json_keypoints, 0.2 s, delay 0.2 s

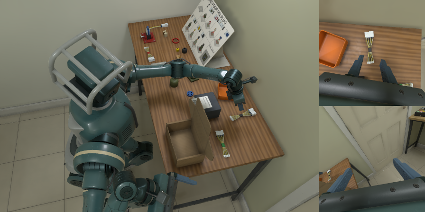R 362 -369 1121, 87 -6 -48, -14 -98 -13, 110. L 650 161 922, 39 4 -92, 8 -100 -1, 45. Base. Camera 278 -570 1867, -2 60 -80, 100 3 0
{"right": {"points": [256.8, -361.2, 1178.8, 370.9, -305.0, 1129.2, 352.2, -432.5, 1112.0]}, "left": {"points": [603.2, 156.2, 1032.0, 652.4, 129.0, 921.1, 647.2, 193.4, 921.9]}, "base": [0.0, 0.0, 0.000]}

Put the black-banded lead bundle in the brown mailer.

{"right": {"points": [256.9, -361.3, 1178.7, 370.9, -305.0, 1129.2, 352.3, -432.5, 1112.0]}, "left": {"points": [635.6, 159.0, 1007.6, 675.4, 137.6, 891.8, 655.1, 199.0, 891.6]}, "base": [-0.2, 0.1, 0.000]}
